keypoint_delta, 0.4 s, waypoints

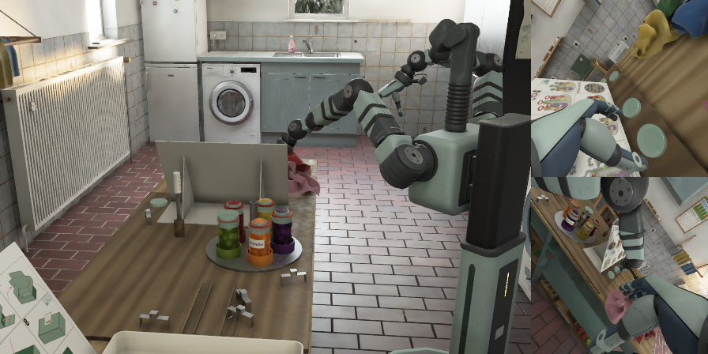R 411 387 1864, 1 100 0, -100 1 -1, 81, tips 13 -10 103, 18 89 104, 3 90 105, -11 90 102. L 14 620 1885, 0 100 -1, 100 0 3, 73, tips 13 3 104, 20 -82 105, 5 -82 105, -8 -34 55. Base. Camera 720, 0 31 95, 100 0 0

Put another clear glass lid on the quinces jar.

R500500500t500500500i500500500 L497578500498499501507500502t500500500i500500500m500500500r500500500 B500500500
